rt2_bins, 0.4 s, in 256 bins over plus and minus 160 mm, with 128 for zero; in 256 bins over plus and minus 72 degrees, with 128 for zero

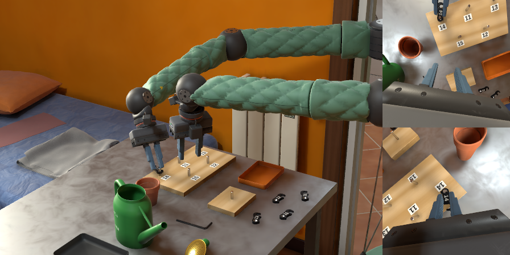R 983 -139 43, -3 57 -82, 100 5 0, 16. L 933 18 146, 0 -17 -99, -100 0 0, 41. Camera 1500 1529 961, -32 -85 -41, -93 37 -3

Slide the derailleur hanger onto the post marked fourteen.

0 127 127 120 128 128 128 255 128 128 128 128 128 128 161
